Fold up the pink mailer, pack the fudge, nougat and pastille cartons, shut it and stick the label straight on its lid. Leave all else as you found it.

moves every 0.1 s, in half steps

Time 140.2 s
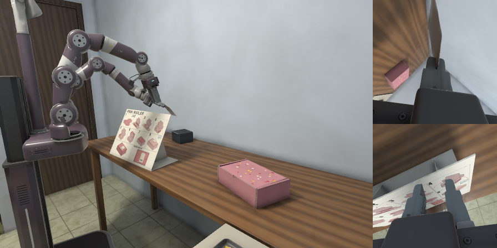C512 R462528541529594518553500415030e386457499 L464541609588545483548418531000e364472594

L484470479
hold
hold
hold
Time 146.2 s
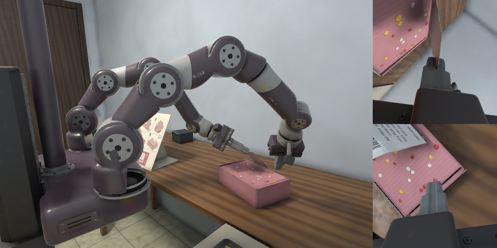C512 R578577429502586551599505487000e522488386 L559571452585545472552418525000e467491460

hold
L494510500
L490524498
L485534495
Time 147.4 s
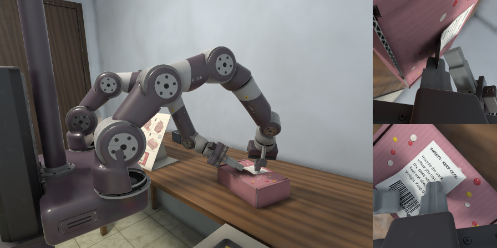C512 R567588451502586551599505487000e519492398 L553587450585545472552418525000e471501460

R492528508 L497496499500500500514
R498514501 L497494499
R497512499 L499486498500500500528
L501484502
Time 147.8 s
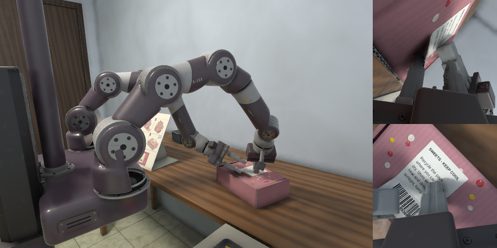C512 R567590451502586551599505487000e520494399 L554586450585545472552418525030e471500460

L498484501
L490488498
L478496490
L470498485
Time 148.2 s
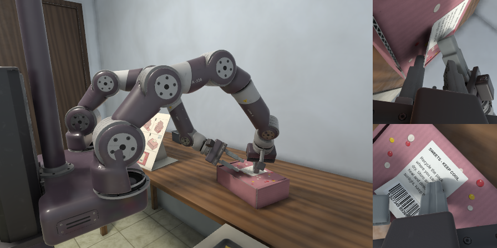C512 R567590451502586552599505487000e520494399 L551584449585545472552418525030e469498460

L470498485
L481498491
hold
hold
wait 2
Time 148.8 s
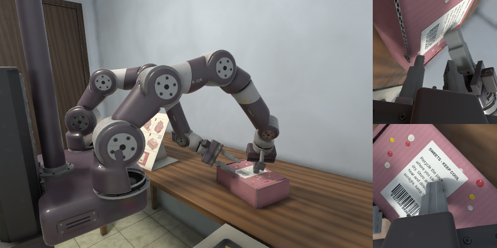C512 R567590451503586552599505487000e520494399 L548584447585545472552418525030e468496458

R499494503 L470478512500500500506
R501480508 L444456526500500500513
R511476521e496494502 L432444535e456440525
R518484533 L433446541500502500509
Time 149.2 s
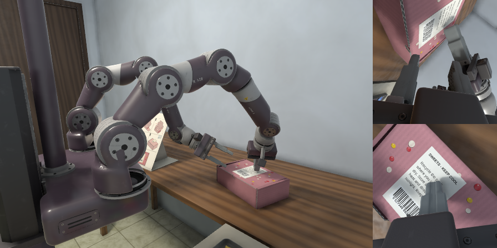C512 R568587453502586551599505487000e519493400 L539577452585545472552418525043e461488461

R524502536 L442452553
R522514527 L450458562500500500508
R512518514 L452458566
R504518505 L454460561
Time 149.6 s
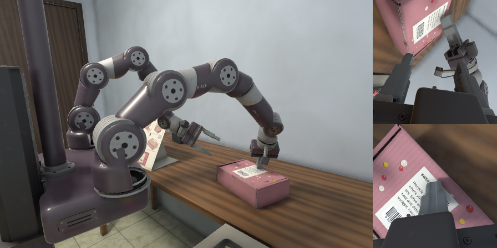C512 R573589459502586551599505487000e522499403 L526567466585545472552418525060e449477470

R497512499 L469474539
R495510498
R490494496
R476480489
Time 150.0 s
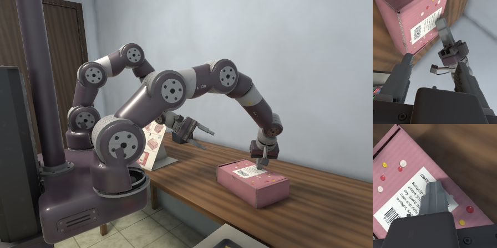C512 R572589459503586551599505487000e522498403 L524565469585545472552418525060e448477471

R449476476
R422486463
R418502461
R432516468
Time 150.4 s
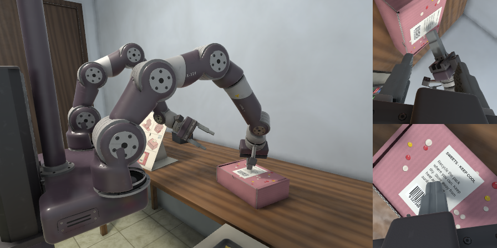C512 R559587453503586552599505487000e514489400 L524565469585545472552418525060e447477471

R462522481
R486522493
R497514497
R497504497
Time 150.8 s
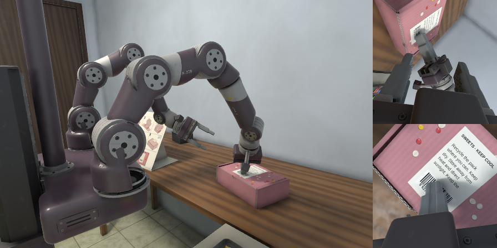C512 R555590451503585552599505487000e513489399 L524565469585545472552418525060e448477471

R498482494
R500454489498498501518
R508434466500500500500
R514434440500500500533
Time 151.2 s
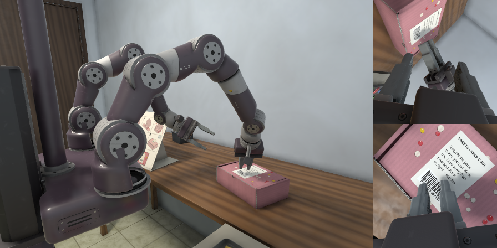C512 R555582448503586551599505487018e511483396 L524565469585545472552418525060e448477471

R518438423
R522440417500500500521
R521440415
R519446421
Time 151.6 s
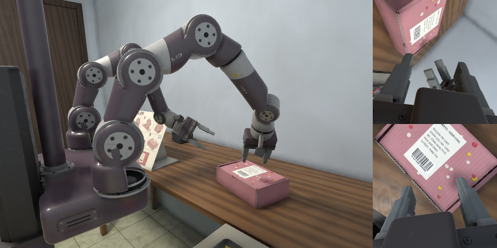C512 R560570431503585552599504487060e508476385 L524565469585545472552418525060e448477471

R511464450
R503486481
hold
hold
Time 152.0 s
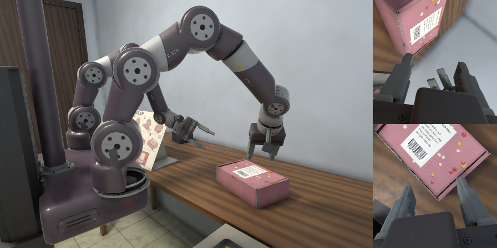C512 R561566424503586552599505487060e507474382 L524565469585545472552418525060e448477471

R497498499
hold
hold
hold
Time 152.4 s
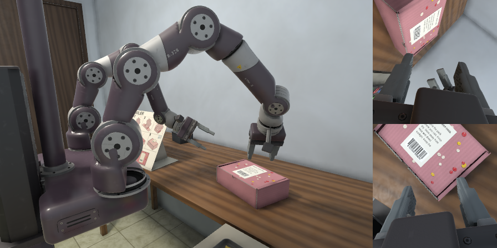C512 R561565424503586551599505487060e507474382 L524565469585545472552418525060e448477471

hold
hold
hold
hold
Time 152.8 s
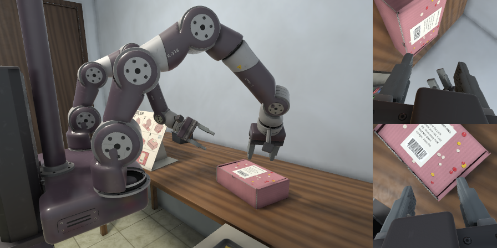C512 R561566424503586551599505487060e507474382 L524565469585545472552418525060e448477471

hold
hold
hold
hold
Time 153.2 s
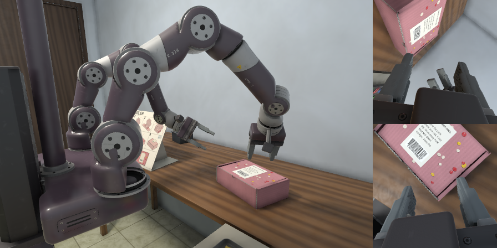C512 R561566424503586551599505487060e507474382 L524565469585545472552418525060e448477471

done
